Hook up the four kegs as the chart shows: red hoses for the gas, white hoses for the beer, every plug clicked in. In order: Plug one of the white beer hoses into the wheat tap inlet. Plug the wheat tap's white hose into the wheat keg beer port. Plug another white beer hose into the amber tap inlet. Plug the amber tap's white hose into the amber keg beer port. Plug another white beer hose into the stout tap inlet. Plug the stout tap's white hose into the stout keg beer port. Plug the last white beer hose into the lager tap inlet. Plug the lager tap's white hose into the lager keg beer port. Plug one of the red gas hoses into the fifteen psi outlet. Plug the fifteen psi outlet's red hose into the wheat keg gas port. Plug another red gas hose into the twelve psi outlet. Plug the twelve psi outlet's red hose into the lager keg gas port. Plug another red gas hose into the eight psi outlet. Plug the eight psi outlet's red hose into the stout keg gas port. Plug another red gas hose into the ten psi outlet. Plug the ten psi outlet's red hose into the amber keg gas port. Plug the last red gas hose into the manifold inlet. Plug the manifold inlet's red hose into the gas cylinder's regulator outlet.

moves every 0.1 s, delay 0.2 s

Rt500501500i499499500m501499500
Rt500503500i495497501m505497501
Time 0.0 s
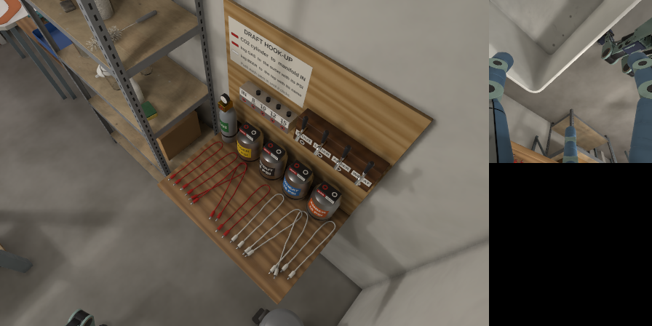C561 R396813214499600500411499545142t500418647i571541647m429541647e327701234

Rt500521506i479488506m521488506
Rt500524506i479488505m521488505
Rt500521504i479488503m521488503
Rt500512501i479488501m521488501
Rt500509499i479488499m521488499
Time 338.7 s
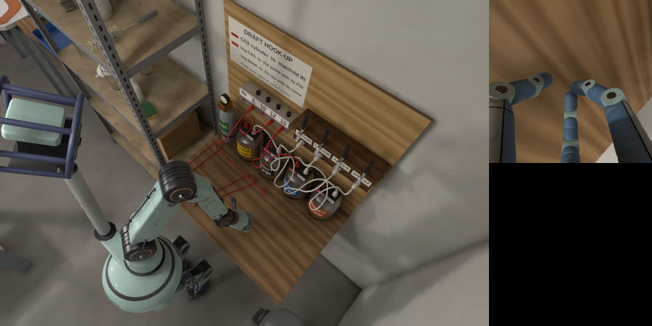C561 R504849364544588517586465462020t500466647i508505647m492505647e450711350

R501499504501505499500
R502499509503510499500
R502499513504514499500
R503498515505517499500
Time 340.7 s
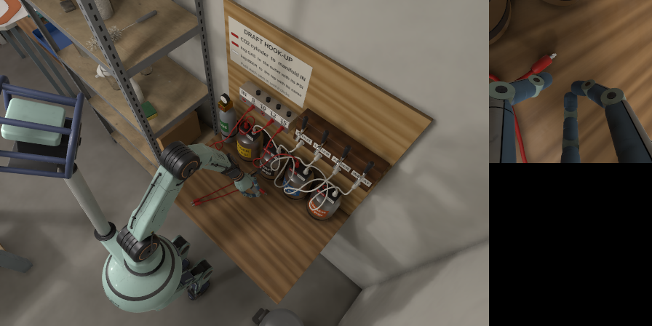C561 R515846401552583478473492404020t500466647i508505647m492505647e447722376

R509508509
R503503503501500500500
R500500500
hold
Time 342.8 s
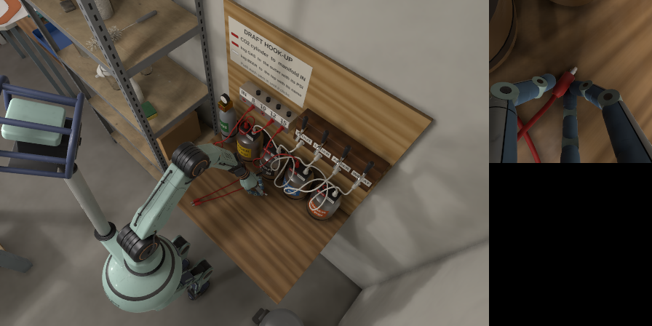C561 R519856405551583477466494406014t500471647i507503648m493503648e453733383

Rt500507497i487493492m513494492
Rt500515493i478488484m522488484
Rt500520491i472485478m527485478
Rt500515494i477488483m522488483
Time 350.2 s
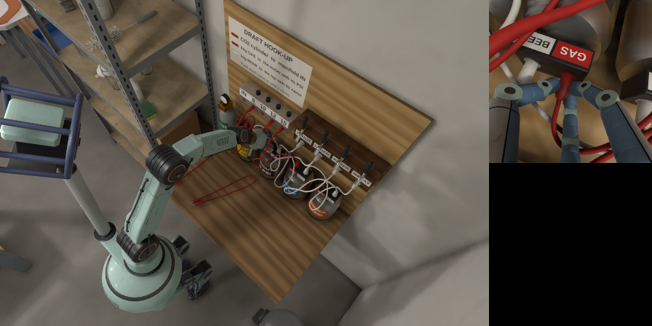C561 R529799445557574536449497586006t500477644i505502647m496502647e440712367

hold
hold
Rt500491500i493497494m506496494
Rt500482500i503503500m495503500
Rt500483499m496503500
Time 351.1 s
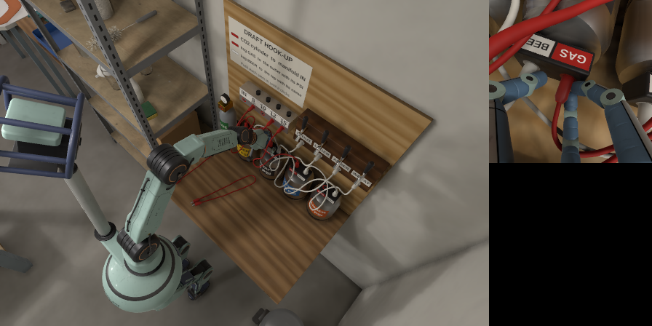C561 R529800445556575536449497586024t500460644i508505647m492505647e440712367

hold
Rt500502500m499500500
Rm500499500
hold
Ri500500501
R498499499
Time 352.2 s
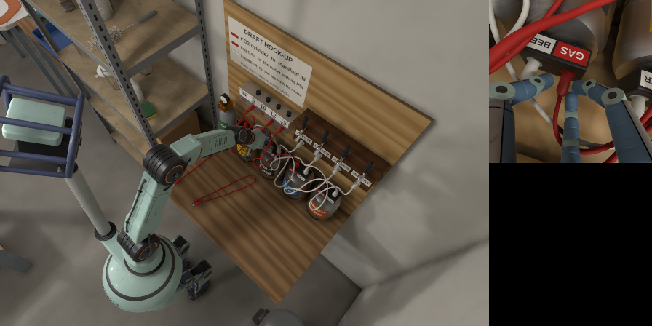C561 R525796443556575536449497586019t500468646i509505647m492506647e437709364

R456470471
R456477465t500499501
R457484460499500500500t500499500
R459489463495496498500
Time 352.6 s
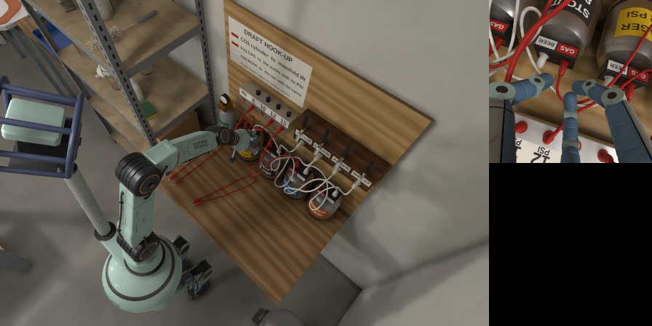C561 R508782431557574536449497586020t500467646i509505647m491505647e421698349

R461491470491491494500
R470490487486485489500
R479489501482481484500
R484487509481479480500
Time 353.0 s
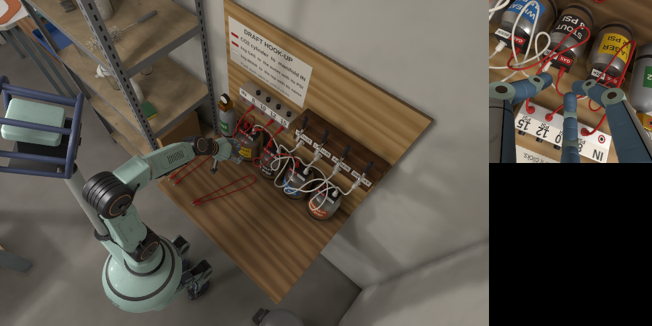C561 R490776416558573535444505582020t500466646i509505647m491505647e406694330

R485485512483479479500
R483485512484478478500
R482486513484478478500
R482486514485478478500
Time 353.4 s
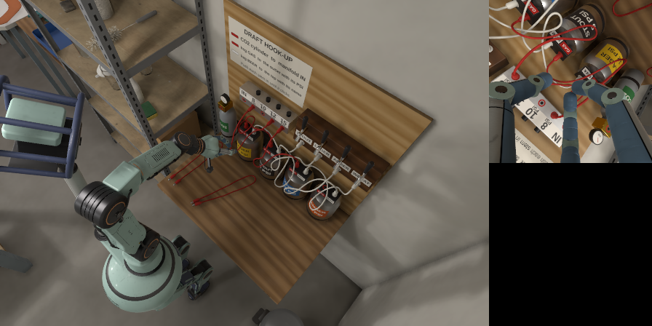C561 R483769418567565536429542556020t500466646i509505647m491505647e405693324

R483486514487477477500
R482488514487477476500
R482489515487478477500
R481490516487477477500
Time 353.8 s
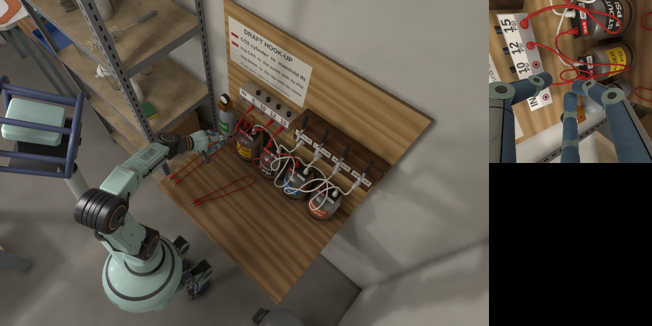C561 R475763424573550547436575519020t500466646i509505647m491505647e405694320

R481491515487477476500
R481494513487478476500
R481496513487478476500
R481499512486478476500
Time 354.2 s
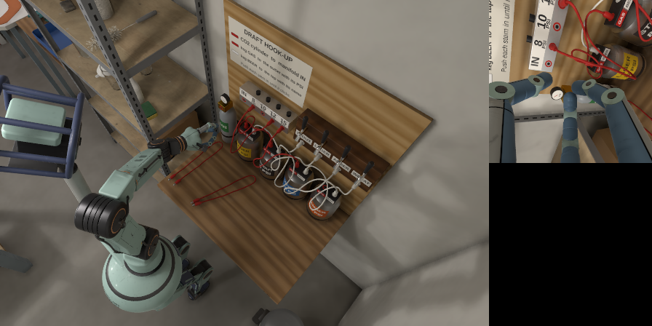C561 R467758431569536563466593485020t500466646i509505647m491505647e406694317

R482501511486479477500
R483504510485479477500
R483507508484479476500
R484509506483480477500
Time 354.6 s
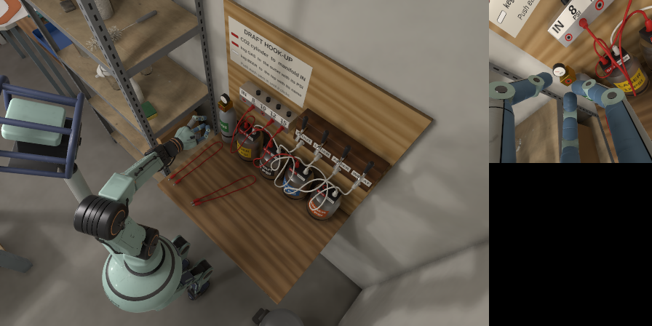C561 R458757437557528577509592461020t500466646i509505647m491505647e406694316

R485510505482480477500
R486513503482480477500
R487515501481481477500
R488517499479481478500
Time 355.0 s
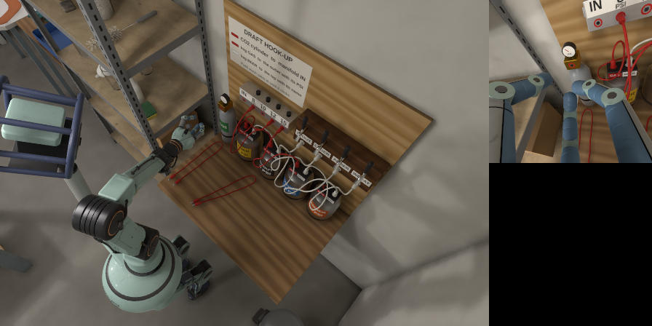C561 R451761440542531585552569449020t500466646i509505647m491505647e405694316

R489518497479481479500
R491521495478482479500
R493523493477482480500
R494525492476481482500
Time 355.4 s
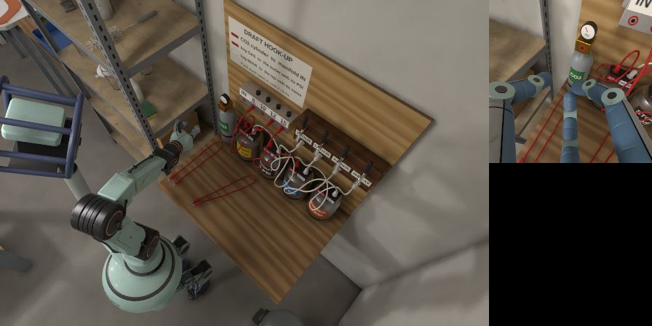C561 R445769440530544584583531454020t500466646i509505647m491505647e404694317

R496525490477481483500
R497526488477480485500
R498528486477479487500
R499528486478478489500
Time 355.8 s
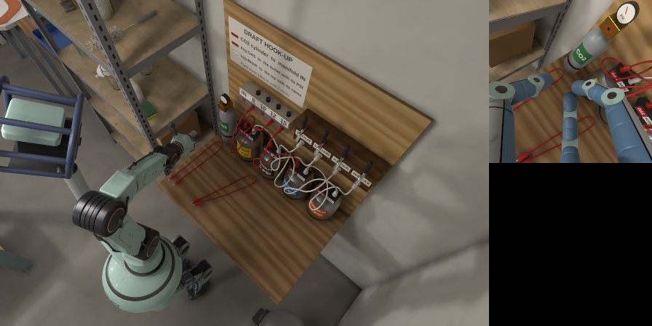C561 R443780435523564573597492476020t500466646i509505647m491505647e405694319

R499529484478477490500
R500528483480477493500
R500525484483478495500
R500516490489486498500
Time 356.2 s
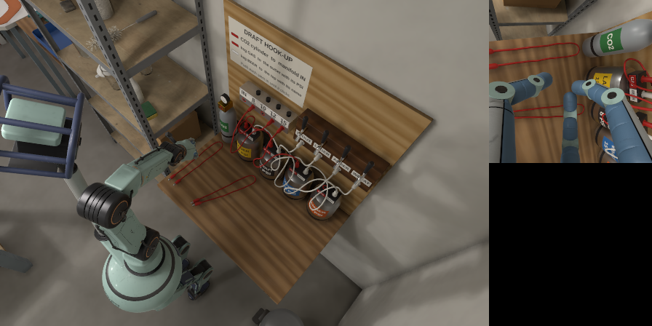C561 R442793428515582555595472515020t500466646i509505647m491505647e407694325

hold
R500501500499499500500
hold
hold
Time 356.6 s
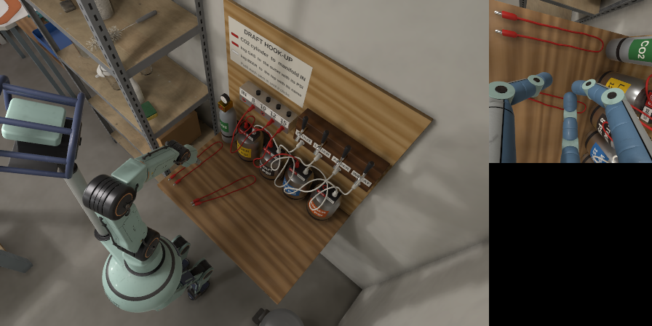C561 R442800423508590543588473539020t500466646i509505647m491505647e408694330

R501511492494489500500
R502523484488478500500
R502528482487474501500
R502528482488473502500
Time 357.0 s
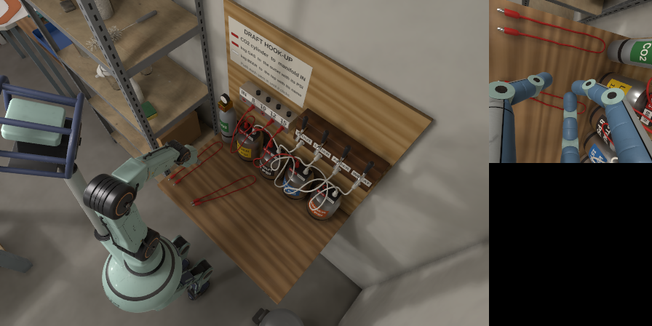C561 R442802422505591540585475546020t500466646i509505647m491505647e409694332

R502527481490471504500
R502527481491471506500
R502527480493470507500
R503527480495470508500
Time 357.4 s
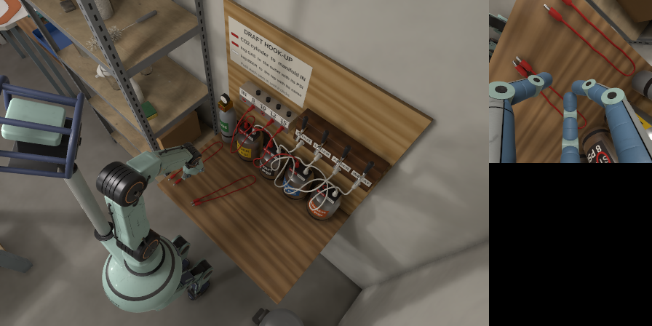C561 R442814413489597523559488580020t500466646i509505647m491505647e415696343

R503526480496470510500
R503525480497470511500
R503525480499470512500
R503525480501470514500
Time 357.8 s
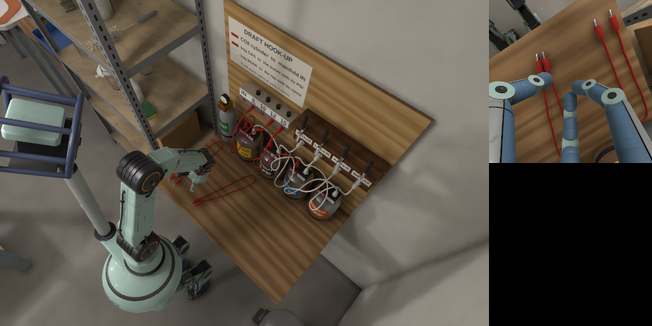C561 R442825404469595506519500598020t500466646i509505647m491505647e425701354

R503527481503472514500
R502528484503477512500
R501529490502486507500
R500527497
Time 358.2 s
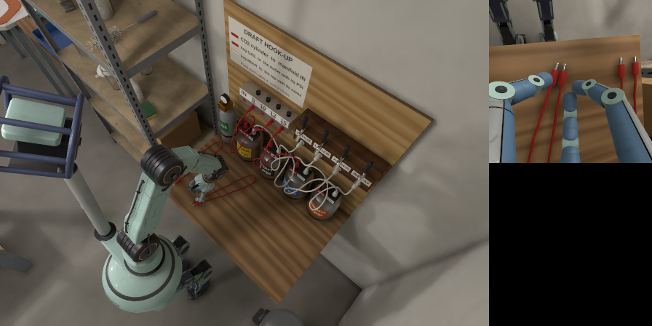C561 R443836395452587490476498597020t500466646i509505647m491505647e438710365

R500517499500499500500
hold
hold
hold
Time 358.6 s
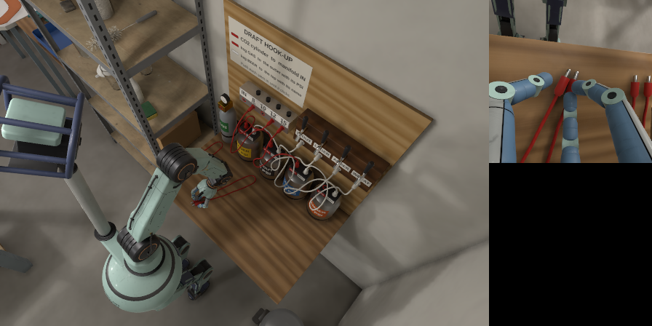C561 R443846392447584485464494593020t500466646i509505647m491505647e446718371

R508506505498501486500
R516513510497501474500
R511514509499501480500
R504514504
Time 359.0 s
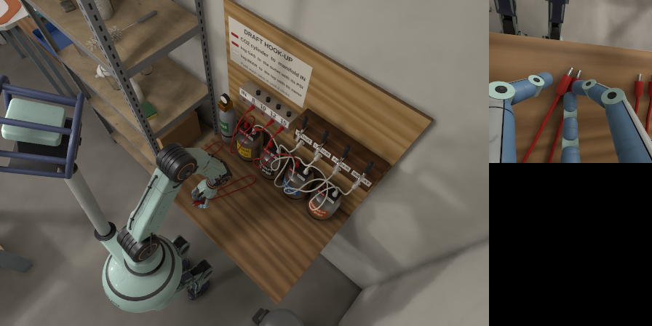C561 R445848393454587484464498593020t500466646i509505647m491505647e444717372

R502513500
R501510500
R500506500
R500504500
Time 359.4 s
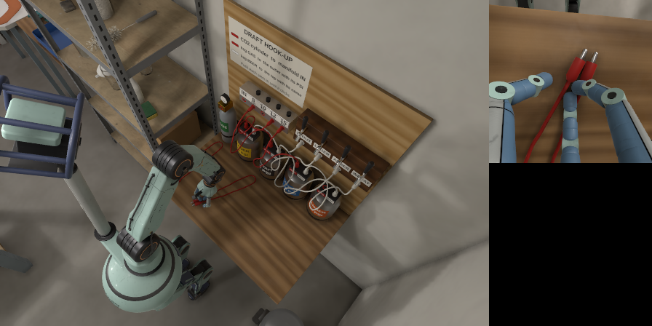C561 R448854395469594484465505593020t500466646i509505647m491505647e442718374

hold
hold
hold
R500501498
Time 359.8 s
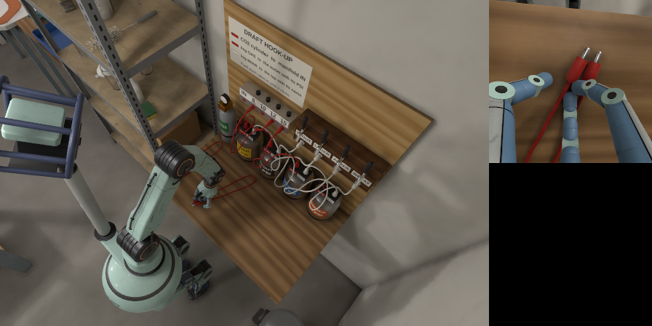C561 R448856395469594484465505594020t500466646i509505647m491505647e443719375

R501502496
R502501493
R503501491m499501501
R504501490m498501502
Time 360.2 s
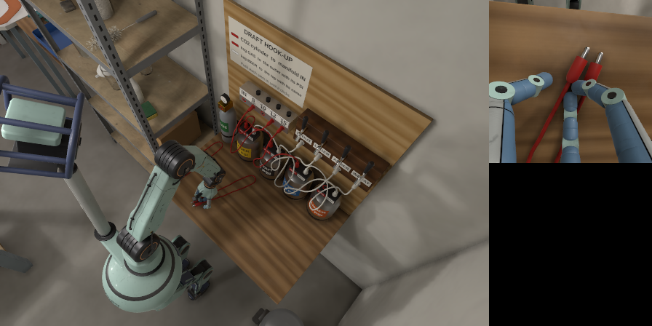C561 R449856394470594484465505594020t500466646i509505647m492505646e443719375

R504501490m497501502
R503501491m495500503
R502499494m493499503
R501494497m491499503
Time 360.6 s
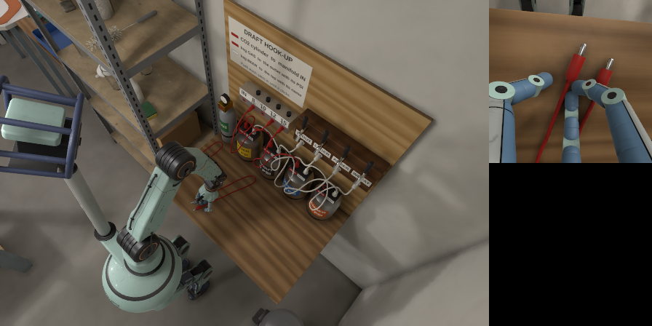C561 R450856390469594484465505594019t500466646i509505647m494506646e444718373

R500489499499500501500m490498502
R496489497500500507500m497500500
R492492494501500513500m504501498
R490494493502500516500m506501498
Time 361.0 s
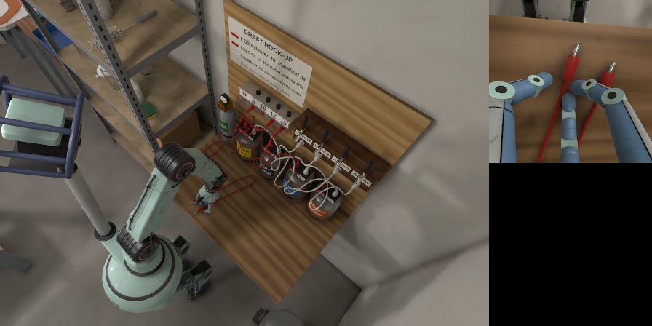C561 R451854388469594484465505594024t500466646i509505647m486504649e444717371

R490494494502499516500m505500499
R493496496501499510500
R498499499500500504500
hold
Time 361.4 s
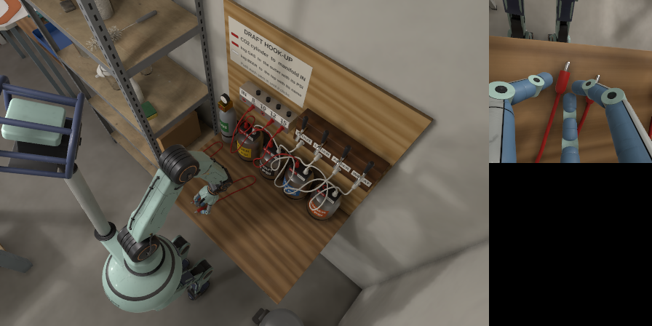C561 R446850386450585485464495593021t500466646i509505647m490505647e448719370

R500500500
R499501500500499500500
R498505503500491500500
R496510505500483500500
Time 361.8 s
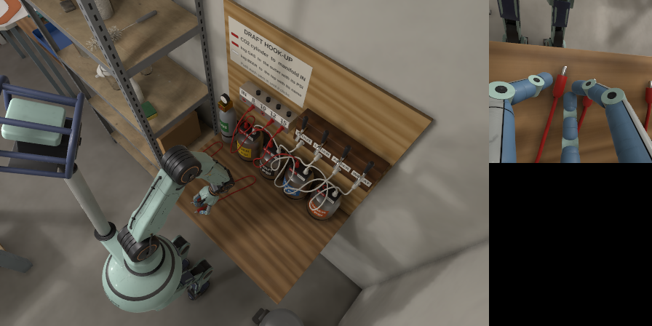C561 R445850386447584485465494593020t500466646i509505647m491504647e449719370

R497512505500487500500
R499511502
R500509500
R500507499
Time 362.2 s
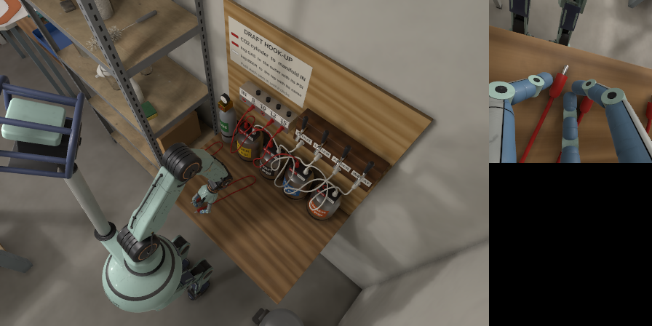C561 R444854387450583477450494586020t500466646i509505647m491504647e449723375

R500504500
Rm498501500
Rm497502501
Rt500500501m496502501
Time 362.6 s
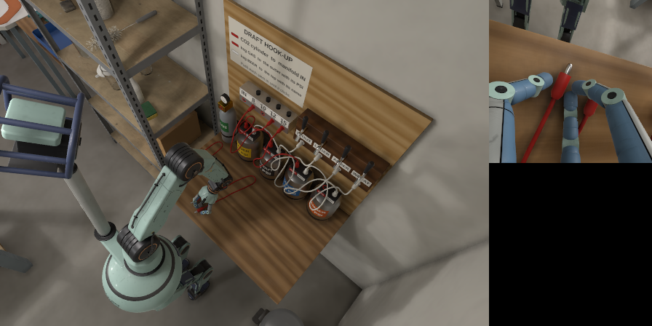C561 R444856387450583477450494586019t500466646i509505647m493504646e450724376

Rt500504501i495497500m503498501
hold
R500503500t500505500i495497499
Rt500506500m503498500
R499503501t500506499
Rt500506499m502499499
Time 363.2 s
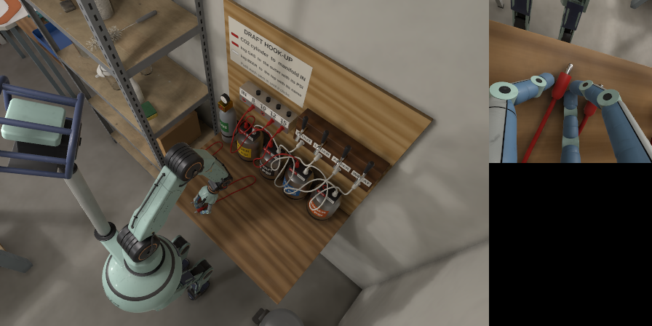C561 R445856387450583476450495586015t500469647i507503648m494503647e450724376

Rt500506499
Rt500505498i490497495m507496496
Rt500514495i480490487m518490488
Rt500521490i471485476m527485477
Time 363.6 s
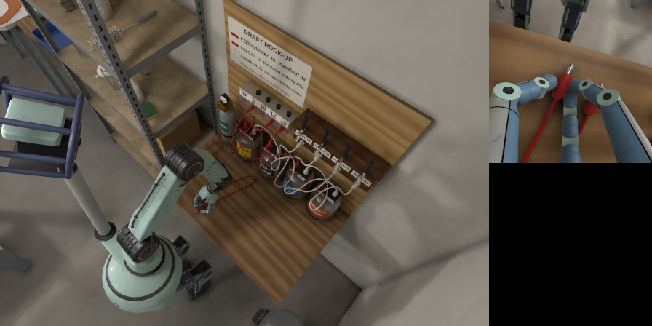C561 R445856387450584476450495586011t500473647i508502648m495502647e450724376

Rt500523489i469485474m529484475
hold
hold
R503488503t500528485i464482464m535481465
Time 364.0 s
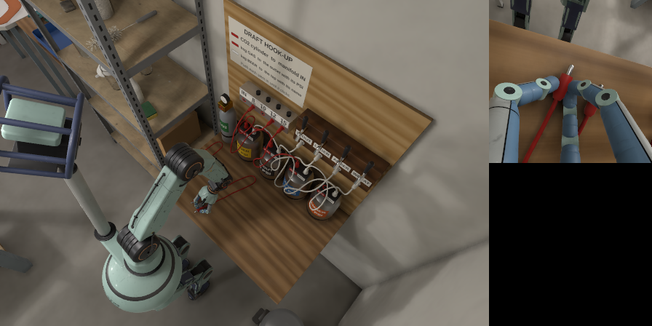C561 R444856387450584476450494586007t500476645i506501647m496501646e450725376

R507474505501500500500t500529484i462481462m536480463
R510460505504500502500t500524488i467484470m531482471
R513451506508499505500t500522490i469485473m529483474
R515446507513499508500
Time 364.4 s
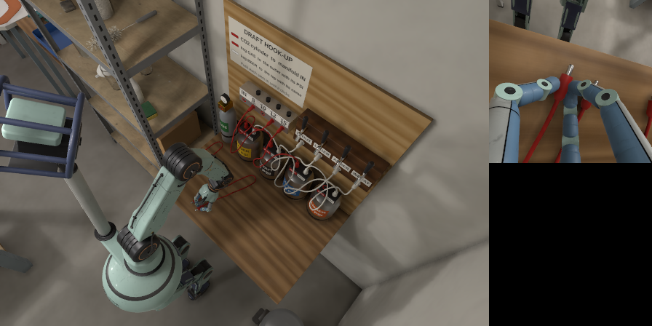C561 R446851388450584477450494586006t500477645i506501647m497502646e448721374

R515445507517499510500t500525487i466483468m532482469
R516443507521498509500t500528485i463481463m535480464
R516444507522498508500t500529484i462481461m536479462
R517443508523498508500
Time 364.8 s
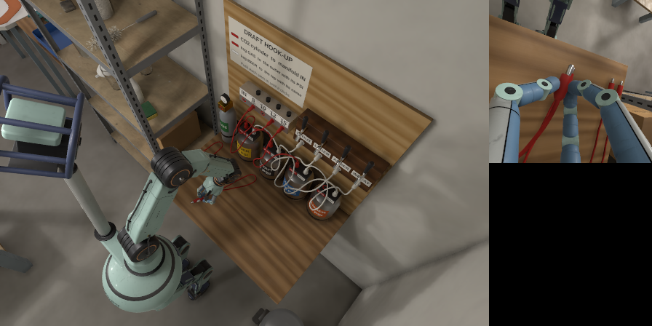C561 R452829391442581492450473583007t500476645i506501647m497502646e443711362

R517445508523498507500
R518444508523499506500
R518443508521502505500
R518443508519506506500
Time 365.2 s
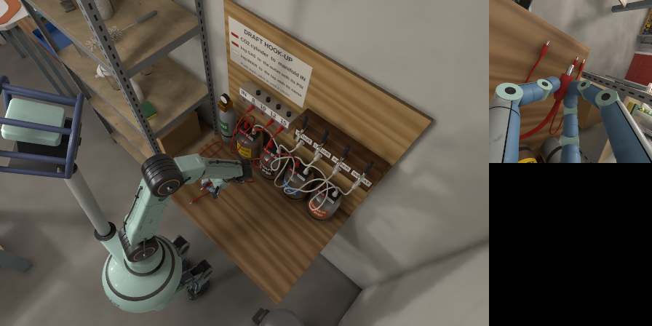C561 R459804395434574516452443567006t500477645i506501647m497502646e438705353

R518443508516510507500
R519444507511515510500
R518445505507520514500
R517449503503523517500
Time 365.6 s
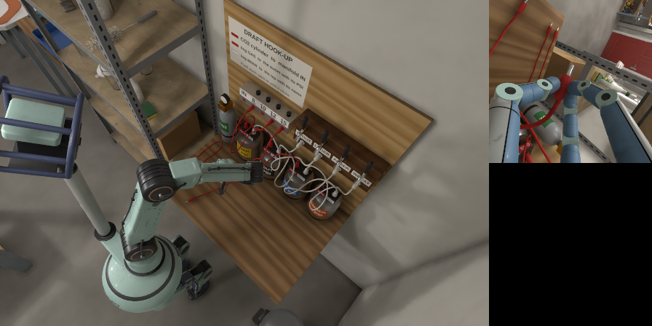C561 R467779400432561541462423552006t500477645i506501647m497502646e436703347

R515451501500525520500
R511455498498524522500
R509457497497524524500
R508459496497522526500
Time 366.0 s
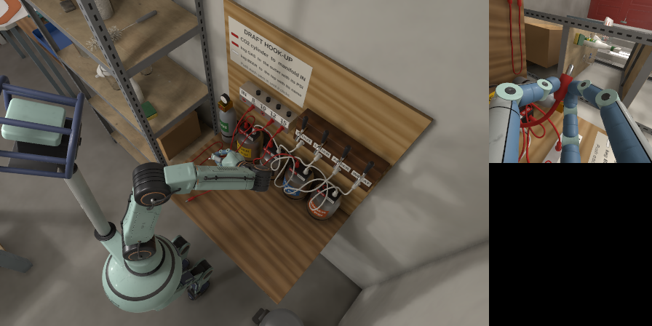C561 R474756402437544565498416555006t500477645i506501647m497502646e433700343

R506460495497520527500
R505462495497518527500
R503461495498517528500
R501460496500515529500
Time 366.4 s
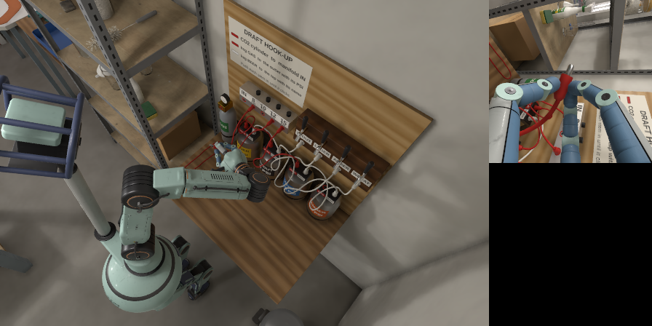C561 R478737401449527582546428552006t500477645i506501647m497502646e426698340

R500458497501513529500
R501456497502511528500
R502453495503510527500
R506449490505510524500
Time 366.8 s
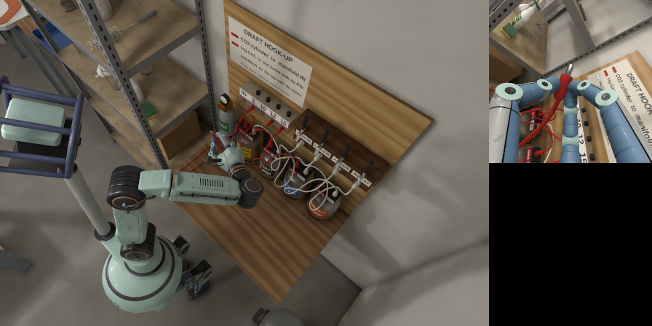C561 R479719399461510592581456539006t500477645i506501647m497502646e418696338

R510447483505510519500
R515453475501511510500
R520462468495513501500
R523472462490515494500
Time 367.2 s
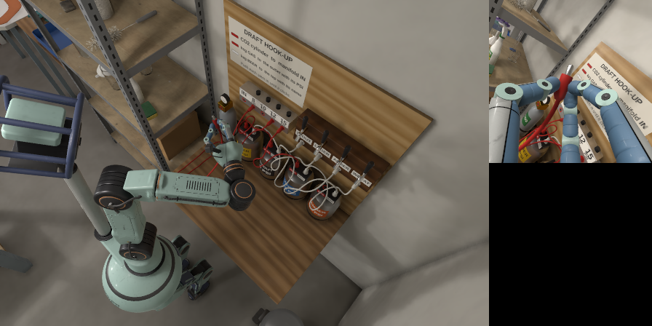C561 R482697395474494596596487525006t500477645i506501647m497502646e411695338

R525481458486516489500
R527489456482518487500
R528496459481517486500
R531508467479516488500
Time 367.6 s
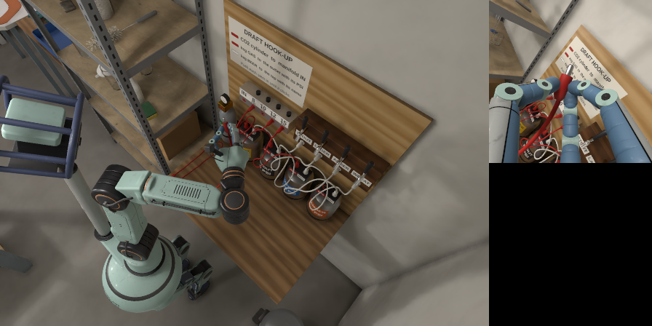C561 R492685379495509600598482506006t500477645i506501647m497502646e412695338

R534521479478516493500
R529535500483513502500
R521545519488510510500
R514552526489509515500
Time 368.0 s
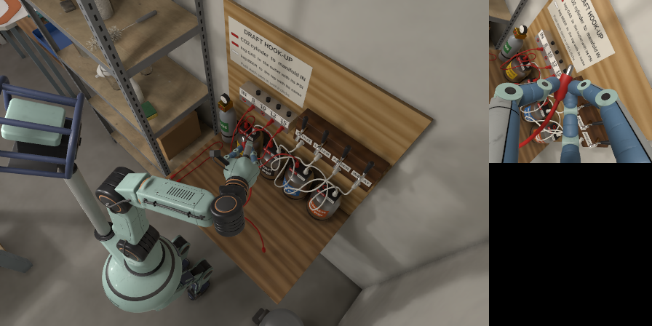C561 R506688365522537591594467491006t500477645i506501647m497502646e415695336

R510555526489509517500
R506554526488510518500
R504551529488510519500
R502544537492511518500
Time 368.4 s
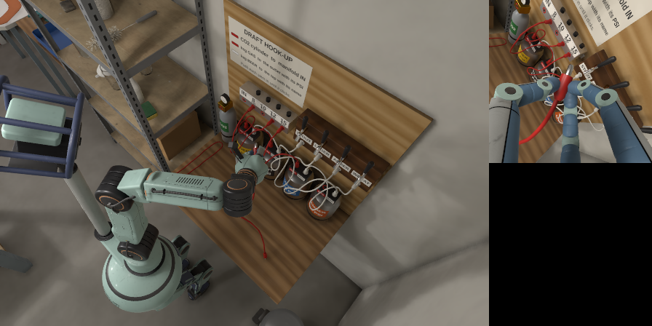C561 R512710374524555580597484482006t500477645i506501647m497502646e414695338

R502537544496511517500
R502530550499510515500
R502523554501510514500
R501520556503510513500
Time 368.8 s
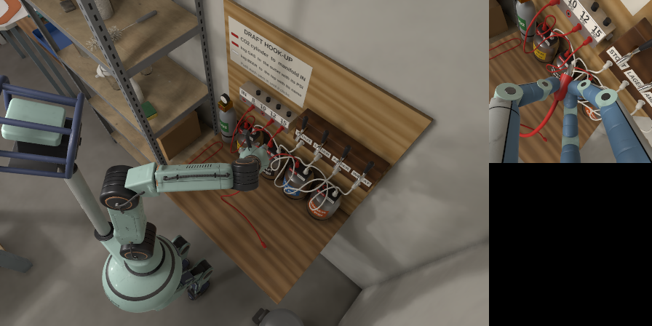C561 R513730390518570569594508467006t500477645i506501647m497502646e416695338

R500519557504510513500
R499520558504510514500
R498522557504510514500
R496526555502510514500
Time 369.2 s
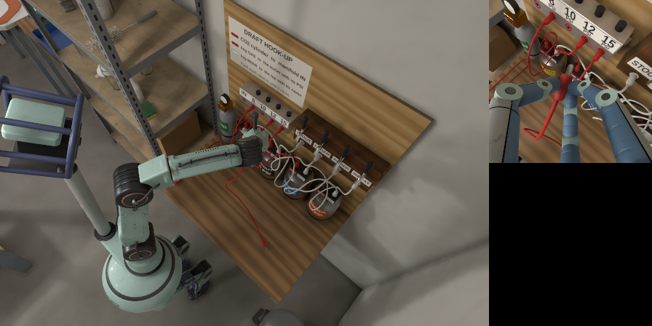C561 R514739414514571569584528454006t500477645i506501647m497502646e423697341

R494529551501509514500
R495536543500507512500
R498539531500505508500
R501536518
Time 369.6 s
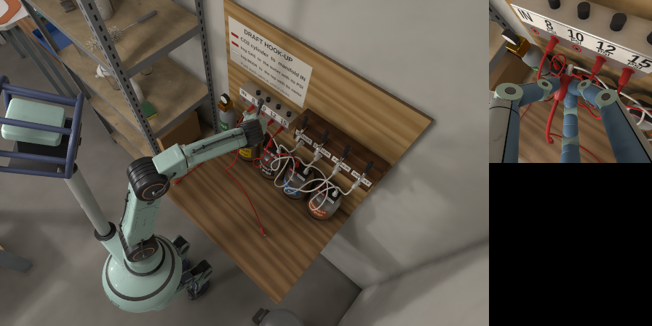C561 R512750437508572569568546443006t500477645i506501647m497502646e431701349

R503529508
R502516502500500500500
Rt500523488i466483469m531482470
Rt500520491i470486475m527484476
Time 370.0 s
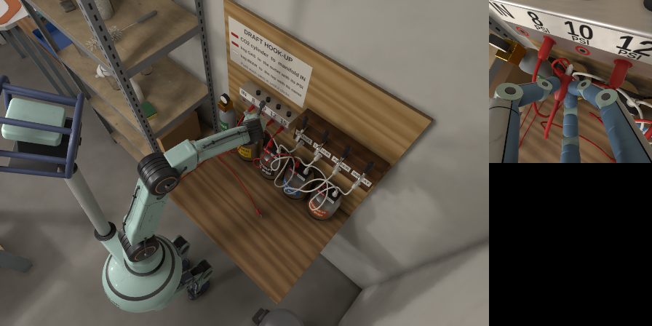C561 R512765446506573568562551440006t500477645i506501647m497502646e437705355

hold
hold
hold
hold
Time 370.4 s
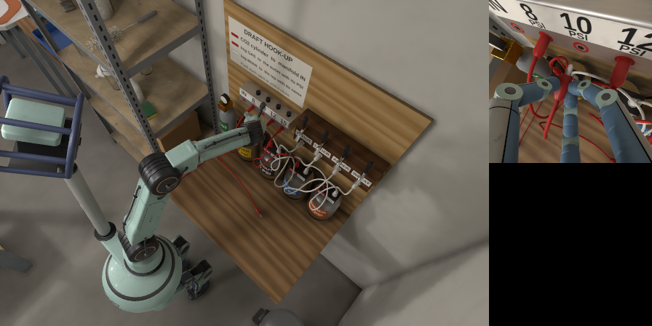C561 R512766446506573568562551440007t500477645i506501647m497502646e437705355

hold
hold
hold
hold
